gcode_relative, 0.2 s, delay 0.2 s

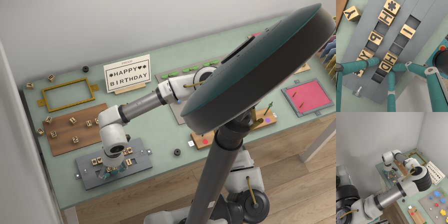R 384 134 27, 3 4 -100, -99 -12 -3, 25, tips 0 -38 201, 7 4 198, -9 4 199. Base. Camera -229 280 1572, 45 -24 -86, -29 -95 11

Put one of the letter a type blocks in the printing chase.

G91 G1 X1.4 Y-0.8 Z7.1 A0.0 B0.0 C0.0 S29.7
M100 (thumb) 0.0 1.1 0.0
